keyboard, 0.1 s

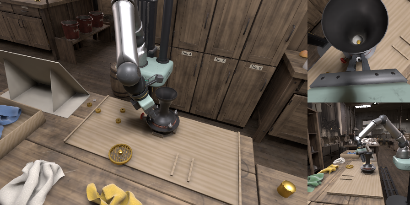R 22 501 557, 38 91 19, 45 0 -89, 15. Camera 610, 4 62 78, 100 -6 0

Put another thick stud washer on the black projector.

> a1 f1 x15
